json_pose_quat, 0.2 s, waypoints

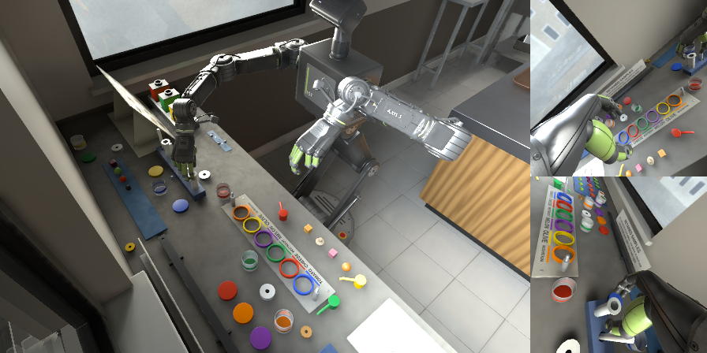R 641 -32 128, 0 -1 -100, 58 81 0, 49, tips 15 15 124, 24 79 125, 6 79 126, -10 40 66, -22 39 59. L 425 329 347, -1 0 -100, -100 0 1, 58, tips 15 -11 124, 24 -83 125, 7 -83 125, -10 -40 66, -22 -39 60. Base. Camera 872 785 962, -38 -57 -73, -83 55 1
{"right": {"position": [0.641, -0.032, 0.128], "rotation": [0.002, 0.307, 0.952, -0.003], "gripper": 0.049, "thumb": [0.015, 0.015, 0.124], "index": [0.024, 0.079, 0.125], "middle": [0.006, 0.079, 0.126], "ring": [-0.010, 0.040, 0.066], "little": [-0.022, 0.039, 0.059]}, "left": {"position": [0.425, 0.329, 0.347], "rotation": [0.003, 0.707, -0.707, -0.004], "gripper": 0.058, "thumb": [0.015, -0.011, 0.124], "index": [0.024, -0.083, 0.125], "middle": [0.007, -0.083, 0.125], "ring": [-0.010, -0.040, 0.066], "little": [-0.022, -0.039, 0.060]}, "base": [0.000, 0.000, 0.000]}

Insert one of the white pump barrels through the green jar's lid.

{"right": {"position": [0.640, -0.032, 0.113], "rotation": [0.002, 0.308, 0.952, -0.003], "gripper": 0.040, "thumb": [0.015, 0.020, 0.124], "index": [0.024, 0.074, 0.125], "middle": [0.006, 0.074, 0.126]}, "left": {"middle": [0.007, -0.082, 0.125], "little": [-0.021, -0.039, 0.060]}}
